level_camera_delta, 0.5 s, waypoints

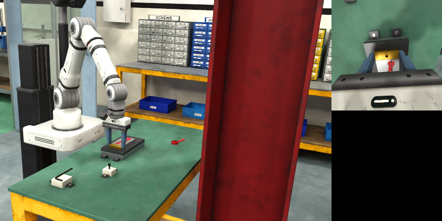R -185 520 1314, 0 100 0, -91 -1 41, 59. Base. Camera 573, 1 27 96, 100 -5 0

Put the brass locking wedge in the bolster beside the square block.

R500502500500500500515 B500500500
